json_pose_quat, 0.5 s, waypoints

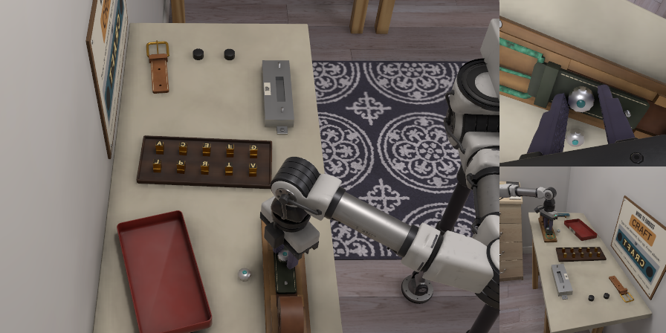R 620 203 825, 0 -1 -100, -56 83 -1, 32. Camera 757 931 1990, -5 -63 -78, -100 5 3
{"arm": {"position": [0.620, 0.203, 0.825], "rotation": [0.000, 0.291, -0.957, 0.004], "gripper": 0.032}}

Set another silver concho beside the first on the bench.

{"arm": {"position": [0.621, 0.203, 0.825], "rotation": [0.000, 0.017, -1.000, 0.005], "gripper": 0.028}}
